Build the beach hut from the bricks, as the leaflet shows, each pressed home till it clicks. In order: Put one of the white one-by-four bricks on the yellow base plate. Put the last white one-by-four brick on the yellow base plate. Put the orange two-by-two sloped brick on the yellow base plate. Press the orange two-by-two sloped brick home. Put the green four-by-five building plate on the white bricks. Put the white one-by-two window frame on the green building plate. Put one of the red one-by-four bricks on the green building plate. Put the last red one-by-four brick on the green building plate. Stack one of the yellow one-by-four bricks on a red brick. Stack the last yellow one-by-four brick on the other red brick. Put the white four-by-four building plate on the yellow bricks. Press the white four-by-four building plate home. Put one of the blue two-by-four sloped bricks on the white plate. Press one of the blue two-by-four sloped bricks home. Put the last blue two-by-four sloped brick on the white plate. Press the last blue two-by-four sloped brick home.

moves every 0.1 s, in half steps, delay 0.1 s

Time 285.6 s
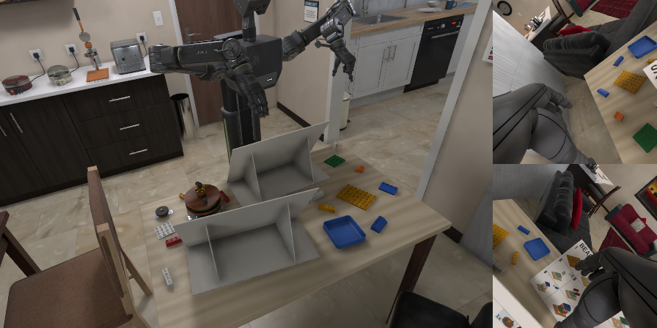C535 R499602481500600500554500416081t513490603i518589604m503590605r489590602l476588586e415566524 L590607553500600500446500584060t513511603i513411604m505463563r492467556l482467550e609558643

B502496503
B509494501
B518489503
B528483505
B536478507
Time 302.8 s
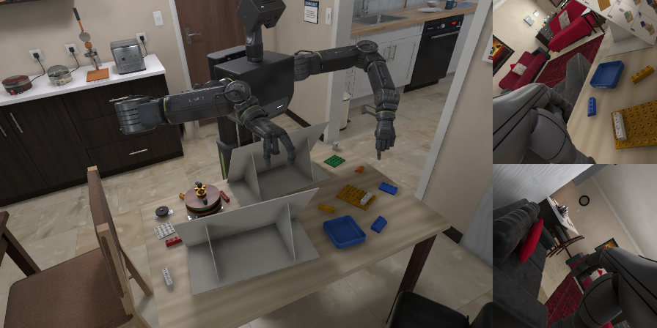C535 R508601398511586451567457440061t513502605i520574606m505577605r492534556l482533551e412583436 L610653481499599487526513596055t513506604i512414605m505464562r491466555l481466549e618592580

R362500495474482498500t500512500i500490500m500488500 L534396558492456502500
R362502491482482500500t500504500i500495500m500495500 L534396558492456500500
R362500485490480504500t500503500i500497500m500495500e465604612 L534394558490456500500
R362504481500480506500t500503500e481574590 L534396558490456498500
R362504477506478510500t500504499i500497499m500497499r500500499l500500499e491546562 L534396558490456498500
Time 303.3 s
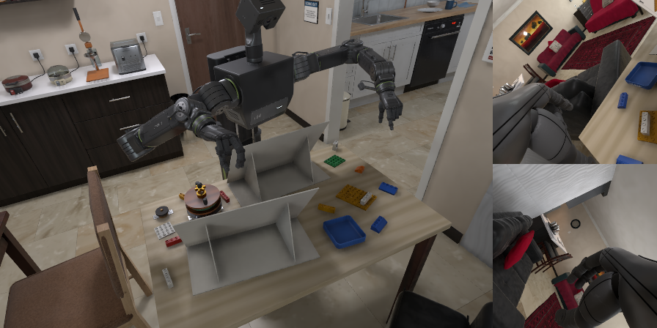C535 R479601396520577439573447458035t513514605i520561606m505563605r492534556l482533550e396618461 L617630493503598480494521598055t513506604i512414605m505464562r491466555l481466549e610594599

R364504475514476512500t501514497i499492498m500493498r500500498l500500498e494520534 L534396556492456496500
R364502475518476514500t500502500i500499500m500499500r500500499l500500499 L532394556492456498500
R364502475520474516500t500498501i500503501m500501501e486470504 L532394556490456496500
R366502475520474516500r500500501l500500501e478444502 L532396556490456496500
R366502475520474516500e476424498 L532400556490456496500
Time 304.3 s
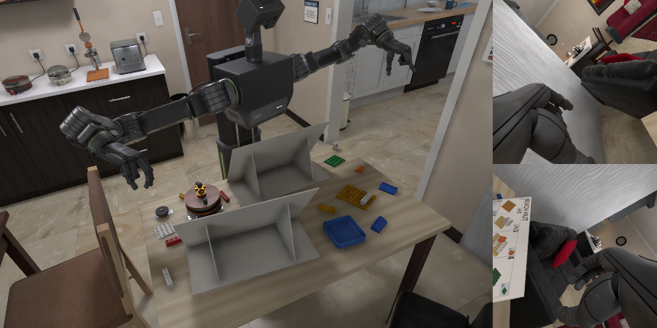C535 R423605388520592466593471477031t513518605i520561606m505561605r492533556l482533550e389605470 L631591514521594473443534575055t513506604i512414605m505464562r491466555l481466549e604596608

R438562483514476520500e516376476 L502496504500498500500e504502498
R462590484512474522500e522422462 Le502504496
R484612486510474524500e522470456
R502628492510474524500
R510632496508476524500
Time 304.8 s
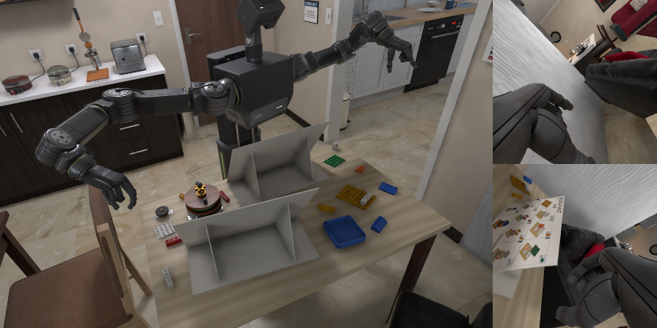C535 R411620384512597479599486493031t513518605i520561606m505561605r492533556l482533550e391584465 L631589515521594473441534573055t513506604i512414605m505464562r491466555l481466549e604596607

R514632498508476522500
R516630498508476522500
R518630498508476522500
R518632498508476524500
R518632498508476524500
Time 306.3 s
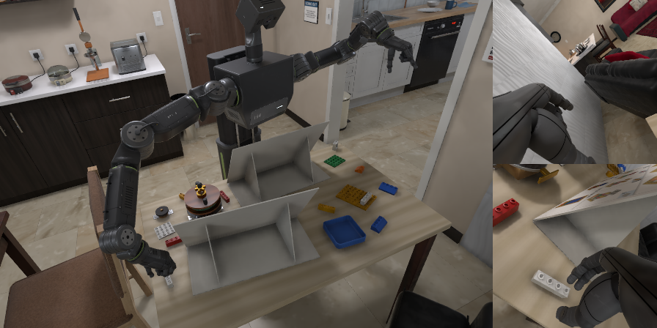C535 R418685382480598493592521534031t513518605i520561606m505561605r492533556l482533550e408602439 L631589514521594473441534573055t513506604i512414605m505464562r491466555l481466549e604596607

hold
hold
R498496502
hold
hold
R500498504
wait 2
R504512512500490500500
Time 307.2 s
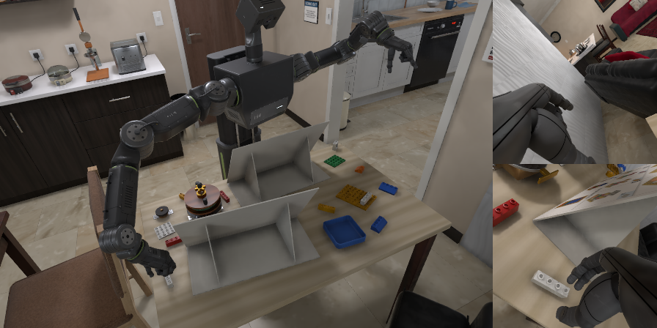C535 R418685382480598493592521533031t513518605i520561606m505561605r492533556l482533550e408602439 L631589514521594473441534573055t513506604i512414605m505464562r491466555l481466549e604596607

R508526522500480500500
R512544530500474500500
R512552530500476500500
R508552522500482500500
R504542512
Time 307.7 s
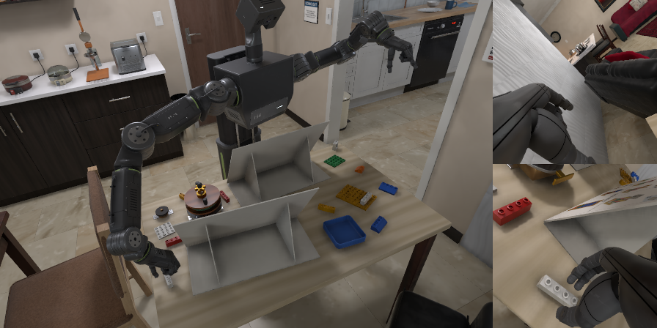C535 R420693387482598490586521546031t513518605i520561606m505561605r492533556l482533550e409604438 L631589514521594473441534573055t513506604i512414605m505464562r491466555l481466549e604596607

R500526506
hold
hold
Rt500504500i500496500m500497500
Rt500506500i500494500m500495500
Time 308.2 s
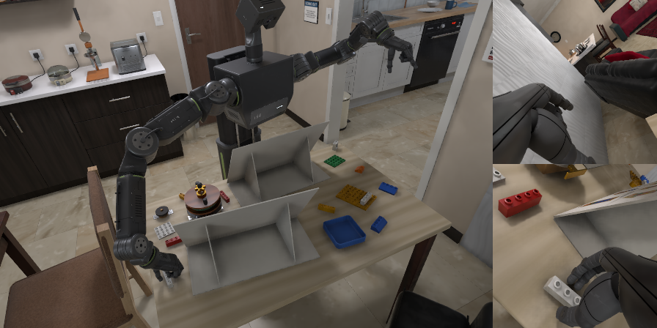C535 R420697387482598490585521548031t513518605i520561606m505561605r492533556l482533550e410606437 L631589514521594473441534573055t513506604i512414605m505464562r491466555l481466549e604596607

Rt500506500i500494500m500495500
Rt500505500i500493500m500495500
Rt500505500i500494500m500495500
Rt500505500i500493500m500495500
Rt500501500i500498500m500495500
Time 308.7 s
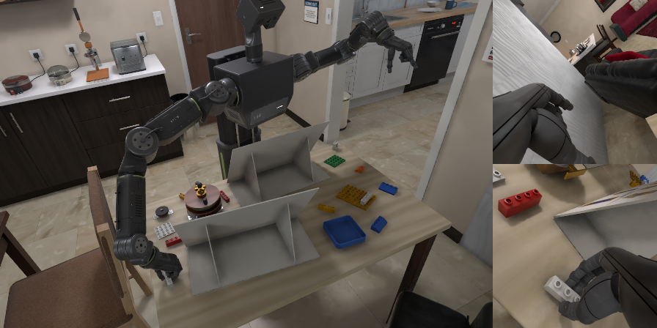C535 R420697387482598489585521548016t513525605i520552606m505554605r492533556l482533550e410606437 L631589514521594473441534573055t513506604i512414605m505464562r491466555l481466549e604596607

Ri500499499m500494500
Rt500508498i499495498m500498499
Rt501516495i499491497m500496497r500500498l500500498
Rt502523492i498489497m499493496
Rt502522492i498489496m499492496r500500497l501500498
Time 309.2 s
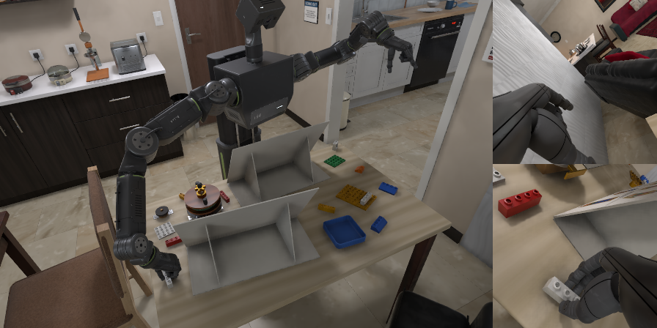C535 R420697387482598489585521548012t513526605i520550606m505551606r492533555l482533550e410606437 L631589514521594473441534573055t513506604i512414605m505464562r491466555l481466549e604596607

Ri498488496m499491496l501501498
Rr500500498
Rr500500498l500500498
Rr500500498l500500498
hold
Rr500500498l500500498
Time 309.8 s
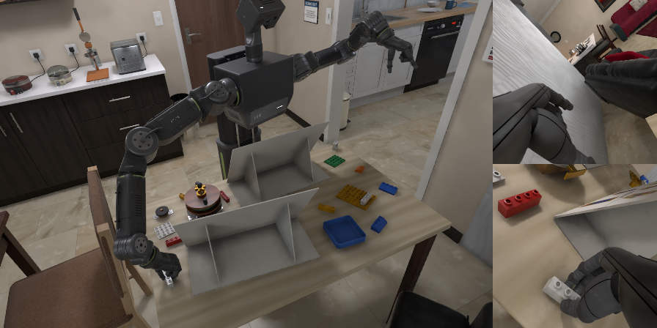C535 R420697388482598490585521548011t512527605i520550606m505551605r492533551l482534545e410606437 L631589514521594473441534573055t513506604i512414605m505464562r491466555l481466549e604596607

R500496500
R500478502
R498452502500504498500r500501498l500501499
R488416506496512496500
R480390508494522490500
R472372510490530486500
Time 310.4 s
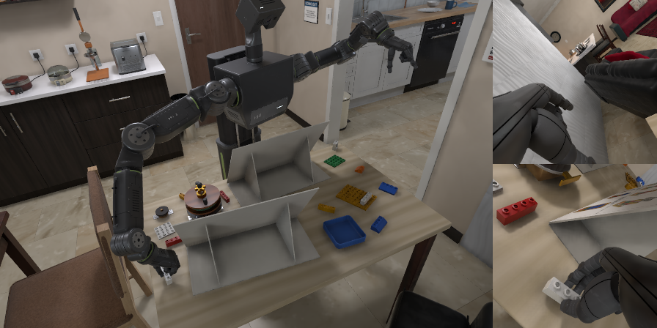C535 R420690387482598489586521546011t512527605i520550606m505551605r492534548l482534544e407602440 L631589514521594473441534573055t513506604i512414605m505464562r491466555l481466549e604596607

R468366512490534484500
R466364512488536484500t504520492r500501499e447440578
R466364512490538484500
R466364512488538482500
R466364512488538482500
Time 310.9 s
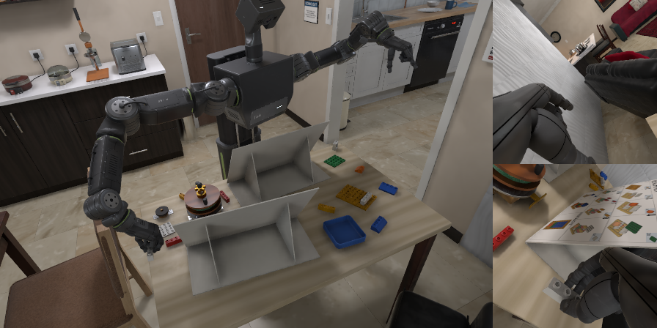C535 R413662389489598485596515522011t513527604i520550606m505551605r492535547l482535543e395587456 L631589514521594473441534573055t513506604i512414605m505464562r491466555l481466549e604596607

R468362514488538482500
R472362514490538482500
R488364518490540482500
R506366520488540484500
R534372526488538484500
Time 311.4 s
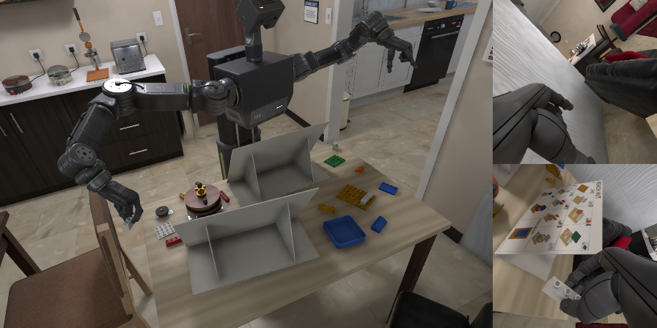C535 R408633392495597478600503493011t513527604i520550606m505551605r492535547l482535543e390578473 L631589514521594473441534573055t513506604i512414605m505464562r491466555l481466549e604596607

R558380532490534486500e495470574
R580392535492530486500e495486564
R594402535494528488500t502520493i497487495r499501500e494498552
R600410535494528488500e496500542
R602412537494528488500e498498532
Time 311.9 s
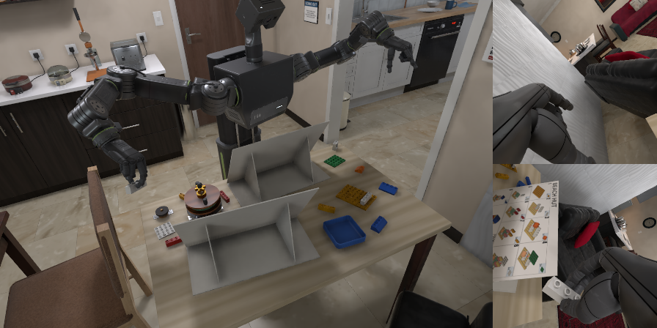C535 R422606399497596471594492466011t513527604i520550606m505551605r491535547l482535543e388572490 L631589515521594473441534573055t513506604i512414605m505464562r491466555l481466549e604596607

R602412537492528488500e500498520
R602410537492526490500e500500504
R602410537492526490500e504490494
R602410535492526488500e508480484
R602412535492528488500e514468478
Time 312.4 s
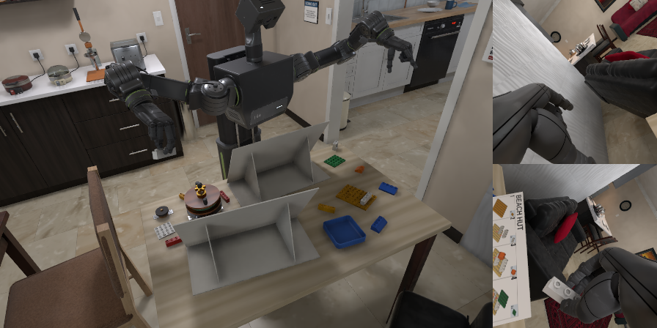C535 R444587406497594466584484448011t512527604i520550606m505551605r491536547l482535543e389570491 L631589515521594473441534573055t513506604i512414605m505464562r491466555l481466549e604596607

R604412535494526488500e518462464
R606416525496524486500e528446458
R606422509500520482500
R602444471508510476500
R593470437516500470500
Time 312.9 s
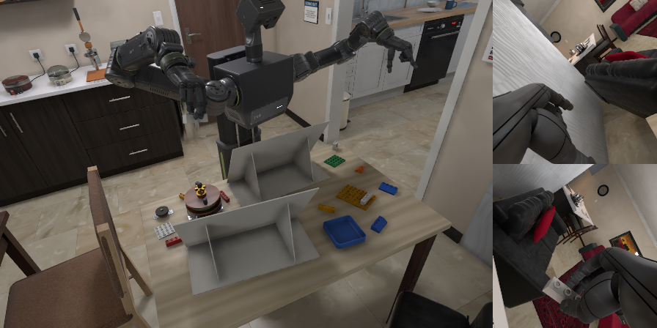C535 R464570411498593464572476435011t512527604i520550606m505551605r491536547l482535543e394560485 L631589515521594473441534573055t513506604i512414605m505464562r491466555l481466549e604596607

R583516417520496468500
R569558421518498468500e525506418
R554592454512506472500e512506460
R540604486504512478500e506494494
R528594510500512486500e504484512
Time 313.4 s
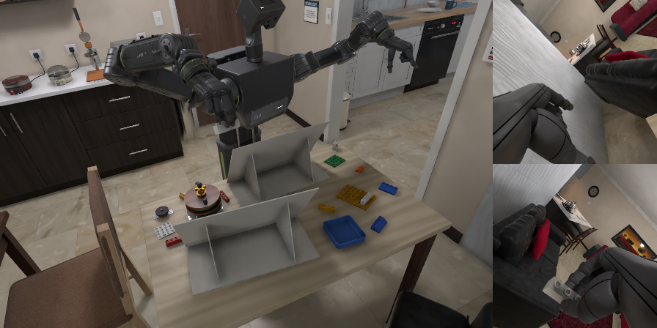C535 R484577397518595475564470430011t512527604i520550606m505551605r491536547l482535543e401555469 L632589514521594474441534573055t513506604i512414605m505464562r491466555l481466549e604596607

R518570514498508492500e508480514
R510542508
R504520502500502498500
R498506500 L498498500
hold
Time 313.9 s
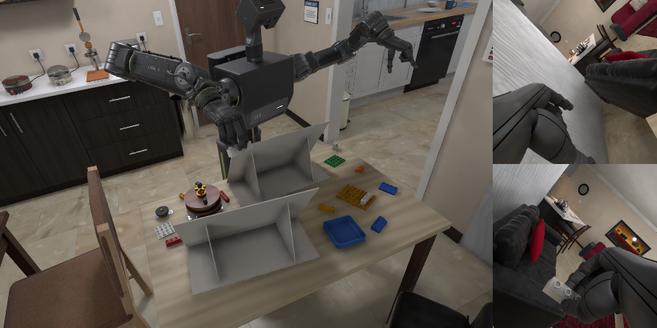C535 R487588399521594473559466427011t512527604i520550606m505551605r491536547l482535543e402553470 L632589514521594473441534573055t513506604i512414605m505464562r491466555l481466549e604596607

hold
hold
hold
B499501504
B494502517
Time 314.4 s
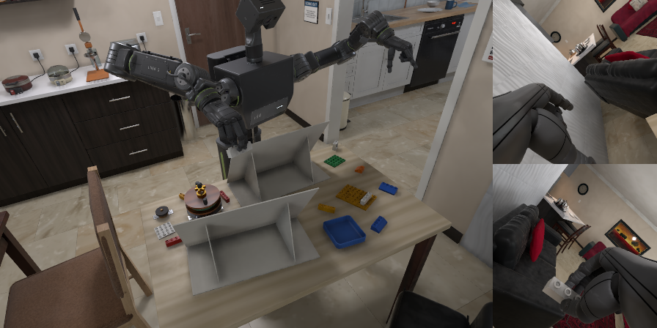C535 R487588399521594474559466427011t512527604i520550606m505551605r491536547l482535543e402553470 L632589515521594473441534573055t513506604i512414605m505464562r491466555l481466549e604596607

B488505536
B482507552
B479508562
B478508565
B480508561
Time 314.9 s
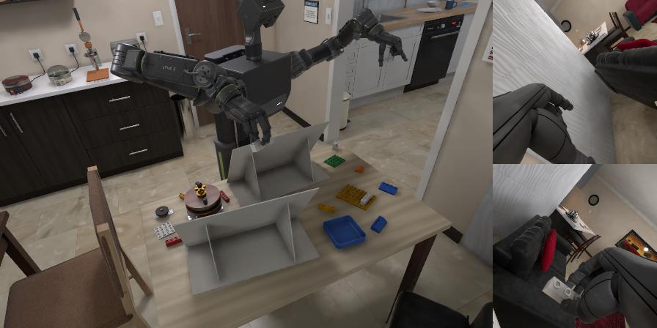C535 R504588406525594477568466435011t512527604i520550606m505551605r491536547l482535543e410553466 L631589540525594476432534565055t513506604i512414605m505464562r491466555l481466549e592596628

B483506550
B489504533
B495502515
hold
hold
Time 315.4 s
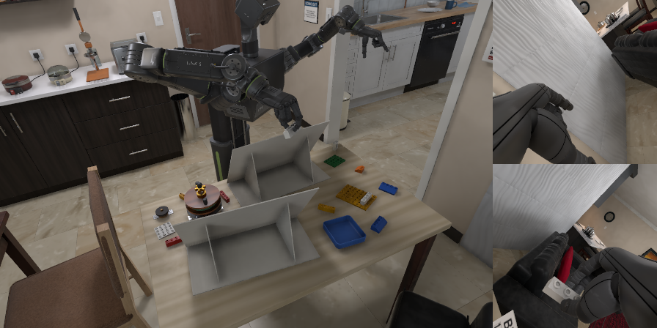C535 R521588418528594480577466447011t512527604i520550606m505551605r491536547l482535543e420553461 L627589569528594480423534554055t513506604i512414605m505464562r491466555l481466549e575596650

hold
hold
hold
Re498508494
Re490542472
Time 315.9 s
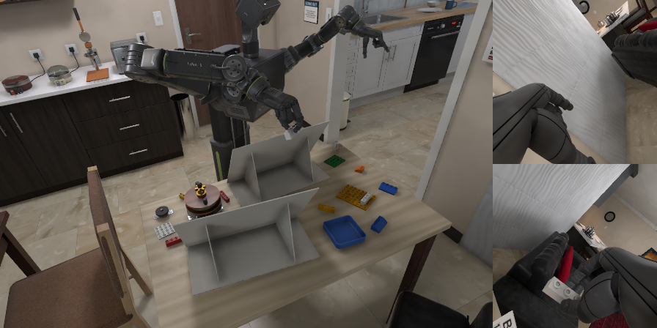C535 R521588417528594481577466446011t512527604i520550606m505551605r491536547l482535543e420553461 L627589568528594480423534554055t513506604i512414605m505464562r491466555l481466549e575596650

Re486578448
Re489608430
Re499614428
R498500500e511612432
Re520600442
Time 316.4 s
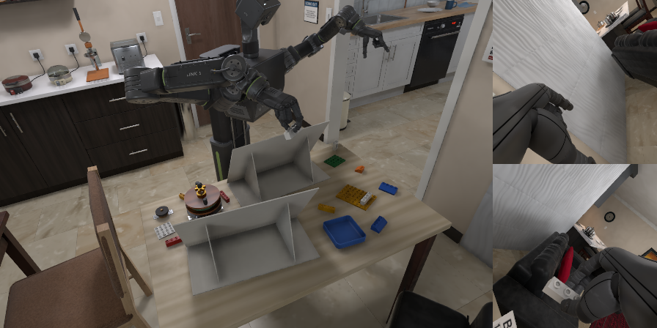C535 R521588417528594481577466446011t512527604i520550606m505551605r491536547l482535543e418568451 L627589568528594480423534554055t513506604i512414605m505464562r491466555l481466549e575596650

Re524586452
Re524570462
Re524554470
Re522542476
Re516532482
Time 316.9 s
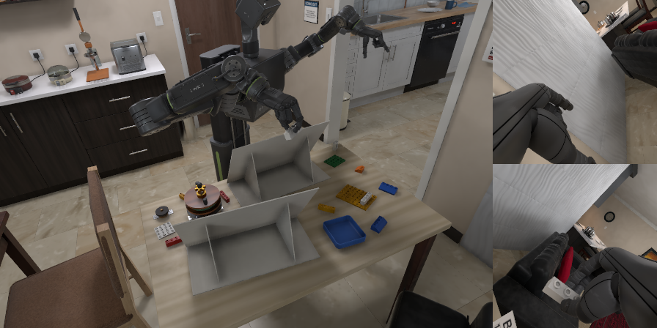C535 R521588417528594481577466446011t512527604i520550606m505551605r491536547l482535543e422586442 L627589568528594480423534554055t513506604i512414605m505464562r491466555l481466549e575596650

Re514524486
Re512518488
hold
Re510516492 Le500498500
hold
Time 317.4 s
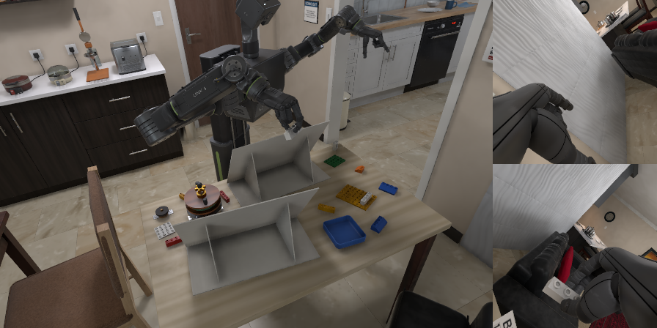C535 R521588417528594480577466446011t512527604i520550606m505551605r491536547l482535543e425592439 L627589568528594480423534554055t513506604i512414605m505464562r491466555l481466549e575596650

hold
hold
hold
Rt503519493m500490495
R498500502
R506512510502500502500
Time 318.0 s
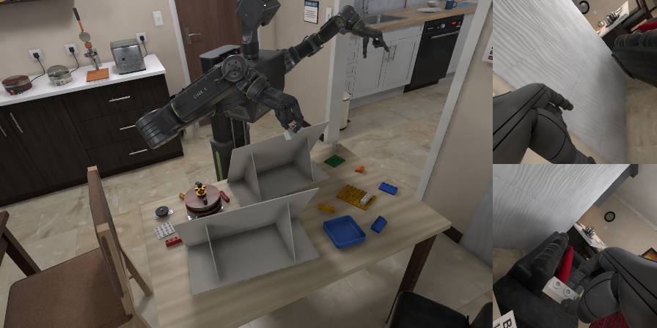C535 R521588417528594480577466446011t512527604i520550606m505551605r491536547l482535543e425593438 L627589568528594480423534554055t513506604i512414605m505464562r491466555l481466549e575596650

R518530520502502504500e510500490
R536554534504504506500e522498484
R550574546506504508500e534496478
R560588555508504508500e548492474
R565596559508504510500e560492469
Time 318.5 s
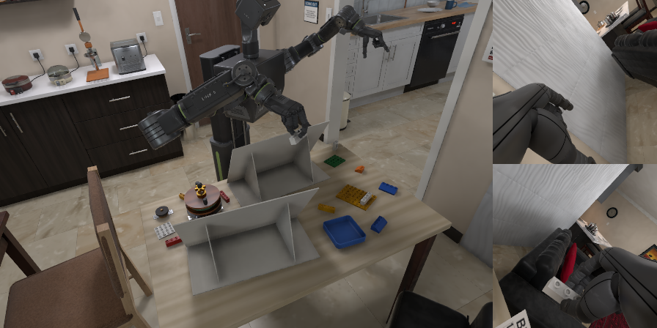C535 R526596421525595482577470444011t513527604i520550606m505550605r491536547l482535543e429593436 L627589568528594480423534554055t513506604i512414605m505464562r491466555l481466549e575595650

R567598561508506510500e572488465 Le504506498
R565600561508506510500e578474467
R565598561508506510500e586438473
R565598559508506510500e600432477
R562598557508506512500
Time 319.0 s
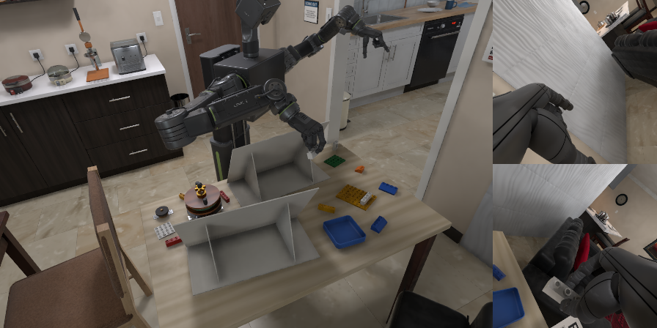C535 R541618434517598488577479440011t513527604i520550606m505550605r491536547l482535543e444588429 L627589568528594480423534554055t513506604i512414605m505464562r491466555l481466549e575596650

R565600559510506512500
R567600559510506510500
R567602561510504510500
R565600561510504508500e636518505
R565600561510504508500e632524513
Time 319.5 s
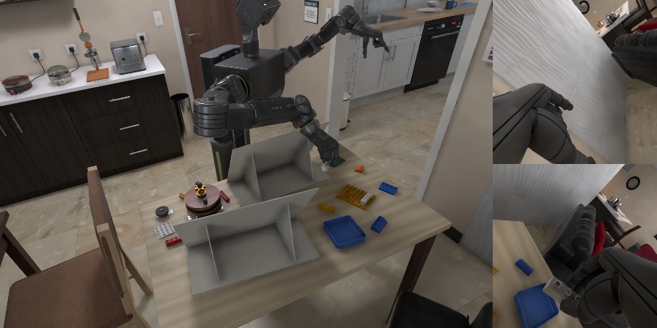C535 R556639446508599493575489435011t513527604i520550606m505550605r491536547l482535543e471581425 L628589568528594481423534554055t513506604i512414605m505464562r491466555l481466549e576596649

R567600561510506508500
R567600559510506510500
R567600559510506510500
R567600559510506508500e608558543
R567602561510506508500
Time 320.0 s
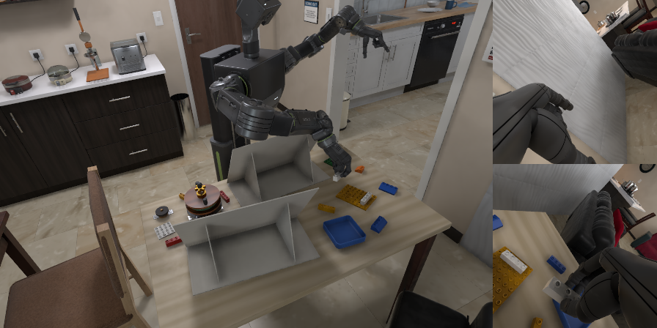C535 R572663461500600501573501431011t513527604i520550606m505550605r491536547l482535543e504591431 L628589568528594480423534554055t513506604i512414605m505464562r491466555l481466549e575596649

R565602561510506508500
R562600557510504508500
R556594552510504506500e569570559
R540582536508504504500e550558550
R520566522
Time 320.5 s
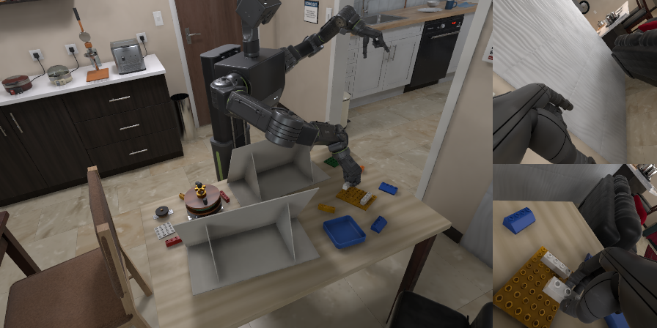C535 R585683472494600507570510429011t513527604i520550606m505550605r491536547l482535543e519603441 L628589568528594480423534554055t513506604i512414605m505464562r491466555l481466549e575596650

R506542508
hold
Rt501511496i499494498m500497499l500500499
Rt501510496m500499500
Rt499495503i501500501m501503504r501498508l501498507
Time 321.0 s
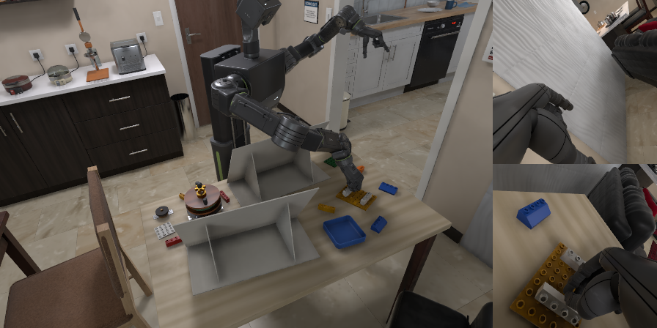C535 R588692475493599509569512429000t513537601i519544604m505543602r491536547l482535543e522609445 L627589568528594480423534554055t513506604i512414605m505464562r491466555l481466549e575596649

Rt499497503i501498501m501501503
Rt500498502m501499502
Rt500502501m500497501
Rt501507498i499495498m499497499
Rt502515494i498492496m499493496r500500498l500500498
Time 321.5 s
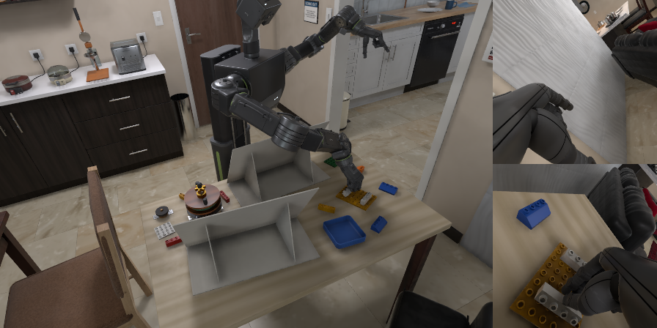C535 R588692475493599510569512429000t513535605i520543606m506543606r492534555l482533550e522609445 L628589568528594480423534554055t513506604i512414605m505464562r491466555l481466549e575596649

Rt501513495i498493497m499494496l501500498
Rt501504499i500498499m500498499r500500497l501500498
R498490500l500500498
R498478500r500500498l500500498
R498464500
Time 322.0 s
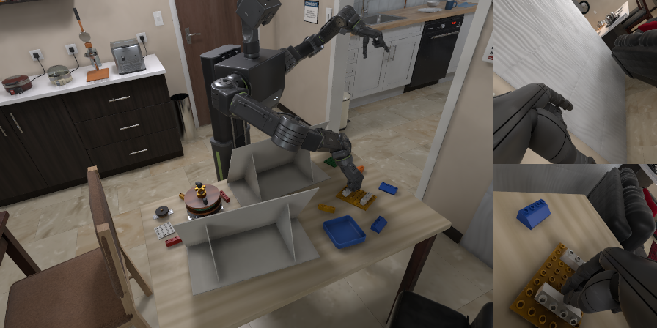C535 R588691475493599510569512429000t513536604i521542605m505543605r492534552l483533547e522609445 L628589568528594480423534554055t513506604i512414605m505464562r491466555l481466549e575596649

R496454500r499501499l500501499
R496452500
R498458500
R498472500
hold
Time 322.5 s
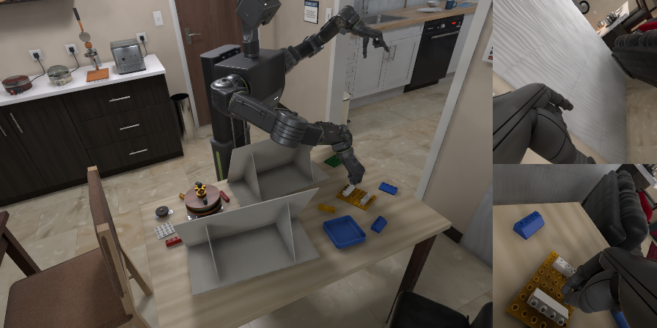C535 R588683475493599509569511428000t513536604i521542605m505543605r491534551l482534546e521604443 L628589568528594480423534554055t513506604i512414605m505464562r491466555l481466549e575596649

hold
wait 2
Rt500502499i499500500
Rt500491502i501512503m499493493
Rt500476503i500529503m499489478r500500502l500500501
Rt498460500i495540500m500492465r500499502
